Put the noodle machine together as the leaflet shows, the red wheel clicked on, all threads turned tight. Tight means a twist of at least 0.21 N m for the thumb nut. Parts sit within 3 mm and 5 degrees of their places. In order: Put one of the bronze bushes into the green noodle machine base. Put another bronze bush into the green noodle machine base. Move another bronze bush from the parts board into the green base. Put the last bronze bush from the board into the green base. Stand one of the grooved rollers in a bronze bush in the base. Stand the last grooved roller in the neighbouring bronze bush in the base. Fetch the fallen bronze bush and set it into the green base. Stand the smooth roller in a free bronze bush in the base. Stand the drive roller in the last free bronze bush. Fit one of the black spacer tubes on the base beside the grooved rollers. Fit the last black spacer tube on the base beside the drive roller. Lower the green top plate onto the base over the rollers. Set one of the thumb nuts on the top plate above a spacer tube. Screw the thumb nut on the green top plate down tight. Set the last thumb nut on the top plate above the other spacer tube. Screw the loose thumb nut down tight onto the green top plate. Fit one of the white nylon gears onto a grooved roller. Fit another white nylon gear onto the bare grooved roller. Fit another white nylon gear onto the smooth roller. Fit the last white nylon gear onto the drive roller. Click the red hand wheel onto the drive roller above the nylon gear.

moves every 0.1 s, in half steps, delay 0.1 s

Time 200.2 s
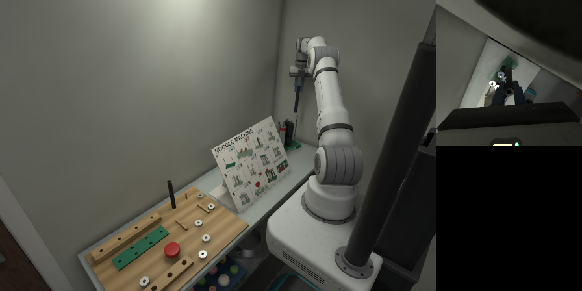C531 R604618579499600501598501479016e592555486

hold
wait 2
R502502496
R505506494
R505506494
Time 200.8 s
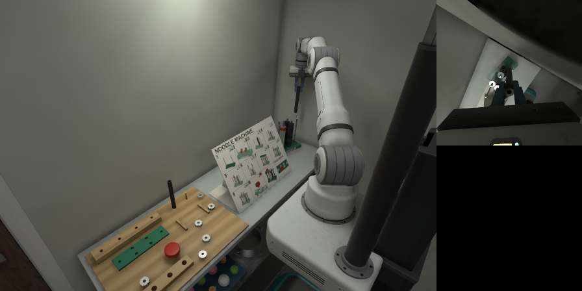C531 R604618578499600501598501479016e592555485

R505506494
R505508494
R507508494
R507506494
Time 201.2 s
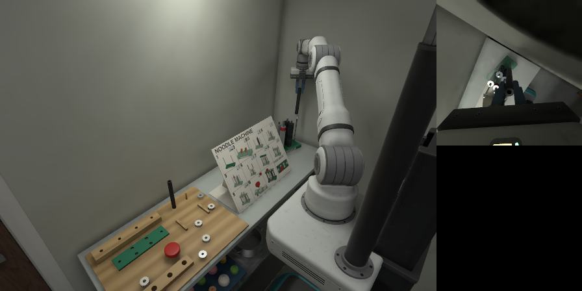C531 R605620577499600501598501479016e593553484

R505506494
R502508495
R501510498
R499510502
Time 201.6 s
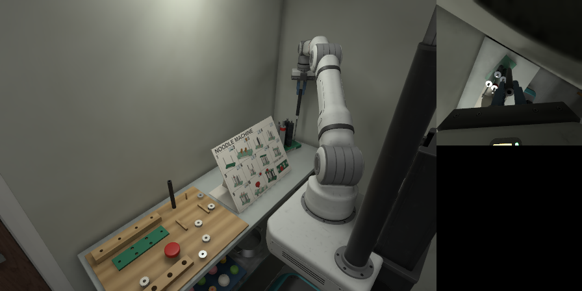C531 R606622576499600501598501479016e593552484

R497510501499500497500
R496510500
R494510499499500497500
R495510502
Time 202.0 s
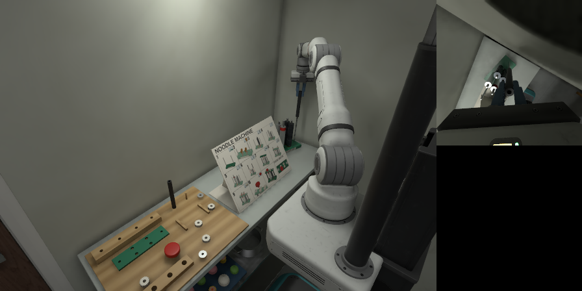C531 R605624576501600500598499479016e592553484

R495510502501500498500
R496510500500500500500
R496508500
R497510501
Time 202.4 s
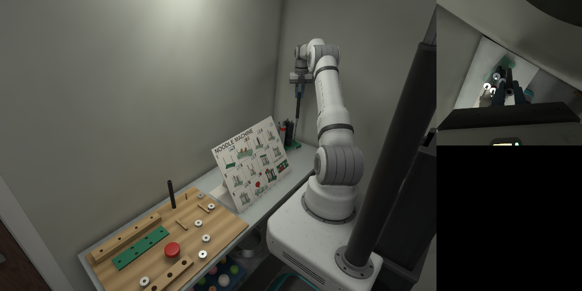C531 R605626576504600500598496479016e591554485

R497512501
hold
hold
hold
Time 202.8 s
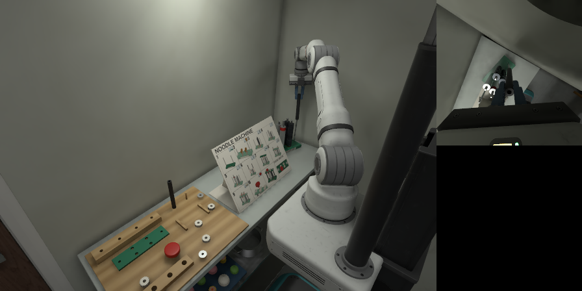C531 R605628576504600500598496479016e591554485

R503516499503500508500
R507534499503500512500
R507552499
R502566501500500504500
